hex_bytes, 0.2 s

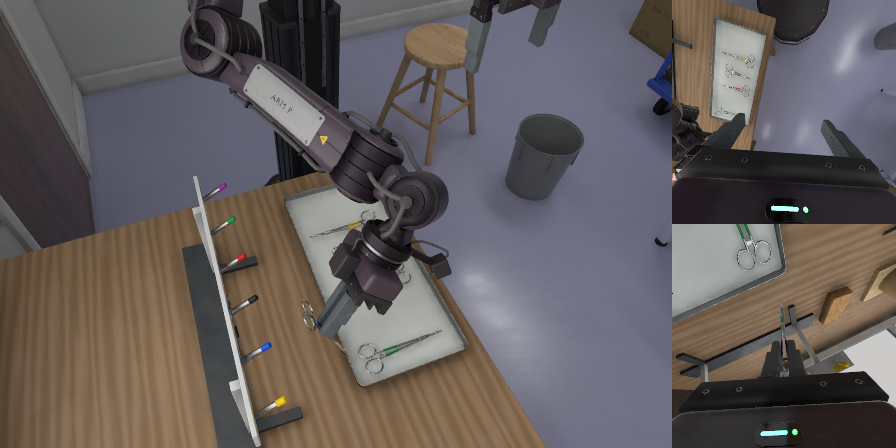R -5 610 316, -51 76 -40, 22 -34 -91, 10. L 232 374 604, 0 100 0, 85 0 53, 110. Camera 738, 1 78 63, 100 -1 0

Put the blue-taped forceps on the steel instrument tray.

88C78B7E089298486AFFF8007FF800800800800000
